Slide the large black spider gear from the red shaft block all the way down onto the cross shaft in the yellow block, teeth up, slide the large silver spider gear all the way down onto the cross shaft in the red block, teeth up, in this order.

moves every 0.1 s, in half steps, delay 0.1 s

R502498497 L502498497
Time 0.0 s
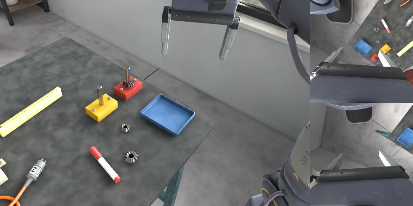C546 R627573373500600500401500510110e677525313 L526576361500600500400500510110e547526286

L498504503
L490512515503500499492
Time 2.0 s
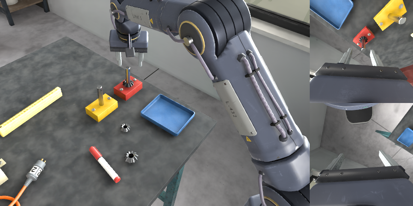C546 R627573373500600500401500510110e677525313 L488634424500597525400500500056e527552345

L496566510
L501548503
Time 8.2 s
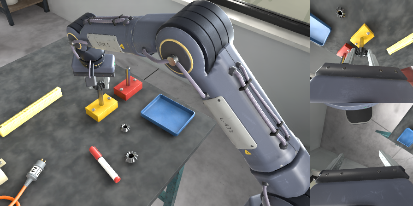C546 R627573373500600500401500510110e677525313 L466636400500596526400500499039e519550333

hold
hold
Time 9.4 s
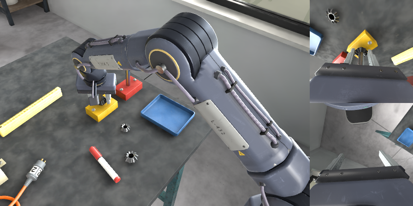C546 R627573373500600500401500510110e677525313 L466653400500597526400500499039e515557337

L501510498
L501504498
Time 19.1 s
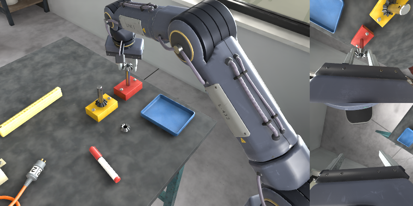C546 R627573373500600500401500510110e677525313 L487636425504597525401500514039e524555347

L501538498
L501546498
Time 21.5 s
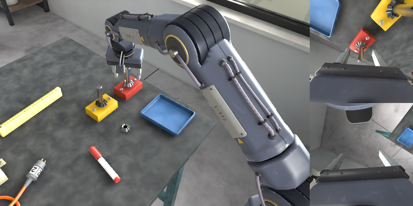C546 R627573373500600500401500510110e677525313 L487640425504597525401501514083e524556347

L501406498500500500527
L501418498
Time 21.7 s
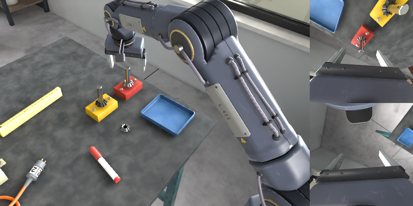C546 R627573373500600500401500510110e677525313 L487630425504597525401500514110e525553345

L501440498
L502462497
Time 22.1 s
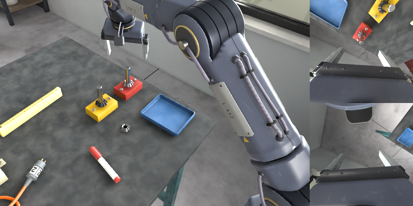C546 R627573373500600500401500510110e677525313 L487621425504597525401501514110e526552344

hold
L501498498
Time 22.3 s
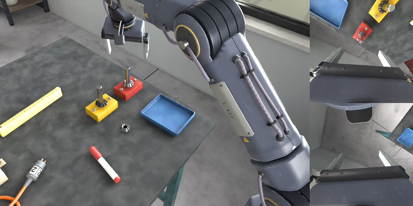C546 R627573373500600500401500510110e677525313 L487621425504597525401501514110e526552344

hold
hold
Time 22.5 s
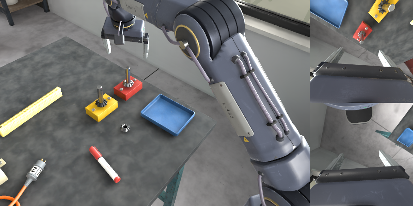C546 R627573373500600500401500510110e677525313 L487621425504597525401501514110e526552345

hold
hold
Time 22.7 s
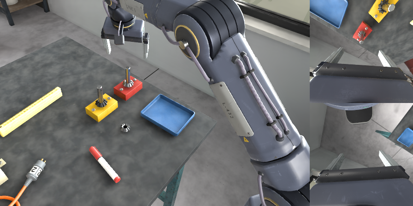C546 R627573373500600500401500510110e677525313 L487621425504597525401501514110e526552345

hold
hold
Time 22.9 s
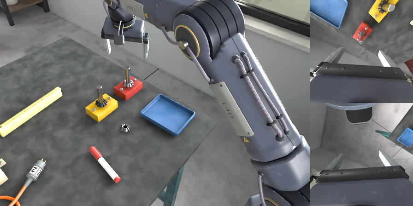C546 R627573373500600500401500510110e677525313 L487621425504597525401501514110e526552345

done
